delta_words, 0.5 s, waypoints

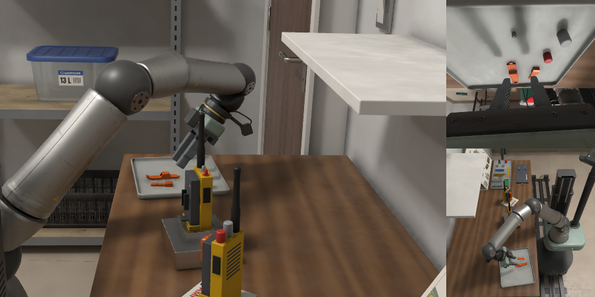R -83 473 1346, -57 80 -18, 29 -1 -96, 33. Base. Camera 527, 1 31 95, 100 -3 0

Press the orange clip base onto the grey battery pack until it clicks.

R left 2 down 3 away 14 tipleft 3
